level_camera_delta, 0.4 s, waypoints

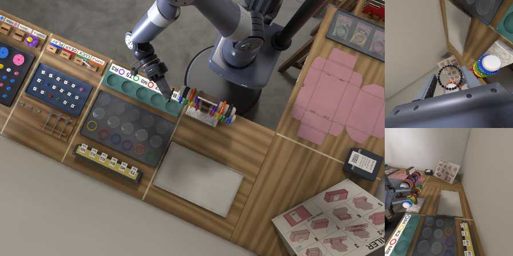R -100 861 194, 47 32 -82, 5 92 38, 62. Base. Camera 1108, -1 100 7, 100 1 0

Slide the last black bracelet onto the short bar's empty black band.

R517482528502506487496
